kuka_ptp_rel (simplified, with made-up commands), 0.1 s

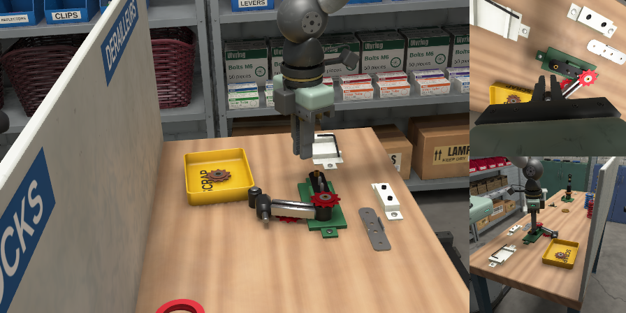R joints 33 35 35 105 -26 48 -12, 542 -56 83, 0 0 -100, -44 90 0, 10. Torso joints 495. Camera 662 826 529, 0 -89 -46, -100 4 -6

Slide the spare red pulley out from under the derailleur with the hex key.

PTP_REL {A1 0.07, A2 -1.34, A3 -3.01, A4 1.23, A5 2.45, A6 -1.19, A7 7.47}
GRIP(14.0)
